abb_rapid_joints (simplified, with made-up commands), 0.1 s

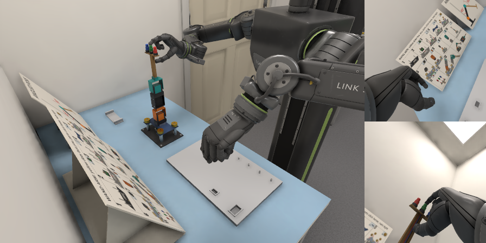R joints 64 55 -77 135 -40 -57 100, 517 -79 321, 90 36 -26, 24 9 97, 32, tips 12 10 104, 12 73 105, 5 37 62, -8 33 55, -18 33 50. L joints 130 82 -123 123 73 -65 44, 472 338 214, 0 0 -100, -100 0 0, 14, tips 13 -21 105, 13 -58 105, 6 -36 62, -8 -34 56, -18 -33 50. Torso joints 632. Base. Camera 634 656 557, -21 -79 -57, -96 29 -4
T_ROB_R: MoveAbsJ [63.9,54.5,-77.0,135.2,-40.2,-57.3,99.6], v10, fine, tool0;
T_ROB_R: g_MoveTo 32.0;
T_ROB_R: Set_thumb [12.5,10.4,104.4];
T_ROB_R: Set_index [12.4,73.4,104.8];
T_ROB_R: Set_middle [5.3,36.8,62.0];
T_ROB_R: Set_ring [-8.0,33.4,55.3];
T_ROB_R: Set_little [-17.9,33.0,49.9];
T_ROB_L: MoveAbsJ [130.2,82.2,-123.2,122.8,72.8,-64.9,44.4], v10, fine, tool0;
T_ROB_L: g_MoveTo 13.9;
T_ROB_L: Set_thumb [12.5,-20.6,104.7];
T_ROB_L: Set_index [12.6,-57.8,105.4];
T_ROB_L: Set_middle [5.5,-36.4,62.2];
T_ROB_L: Set_ring [-8.0,-34.0,56.0];
T_ROB_L: Set_little [-17.6,-32.9,49.8];
Set_torso [632.0];
Set_base [0.0,0.0,0.0];

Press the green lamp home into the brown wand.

T_ROB_R: MoveAbsJ [61.7,54.2,-77.6,134.2,-43.5,-57.0,101.0], v100, fine, tool0;
T_ROB_R: g_MoveTo 20.5;
T_ROB_R: Set_thumb [12.5,10.5,104.4];
T_ROB_R: Set_index [12.8,67.1,105.0];
T_ROB_R: Set_middle [5.3,36.6,61.7];
T_ROB_R: Set_ring [-8.1,33.5,54.6];
T_ROB_R: Set_little [-17.3,33.1,49.2];
T_ROB_L: MoveAbsJ [130.1,82.0,-123.2,122.6,72.8,-64.8,44.4], v10, fine, tool0;
T_ROB_L: g_MoveTo 13.6;
T_ROB_L: Set_thumb [12.4,-20.7,104.6];
T_ROB_L: Set_index [13.1,-58.1,105.5];
T_ROB_L: Set_middle [5.5,-36.3,61.7];
T_ROB_L: Set_ring [-8.0,-33.6,55.2];
T_ROB_L: Set_little [-17.4,-32.9,49.9];
